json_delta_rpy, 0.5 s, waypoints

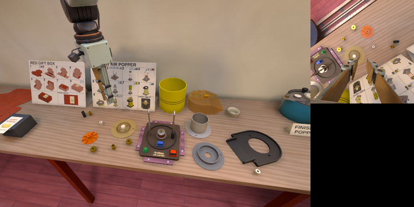R 679 649 183, -1 -2 -100, 66 75 -2, 31. Base. Camera 202 349 545, 77 13 -62, 14 -99 -3

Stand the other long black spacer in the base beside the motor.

{"arm": {"position": {"x": 38.9, "y": 193.5, "z": -64.0}, "rotation": {"roll": 1.2, "pitch": -0.6, "yaw": -18.2}}}
